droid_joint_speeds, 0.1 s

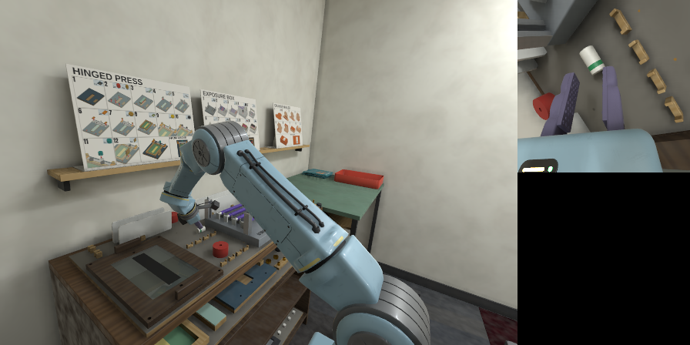R joints 0 51 -14 81 -50 49 -51, 682 -204 863, 12 -60 -79, -81 40 -43, 28. Torso joints 457. Base. Camera 60 346 1254, 54 -81 -21, -82 -57 6

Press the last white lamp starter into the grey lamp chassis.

[-0.34, 0.33, -0.30, -0.23, -0.59, 0.52, -0.83, 0.61, 0.000, 0.000, 0.000, 0.00]
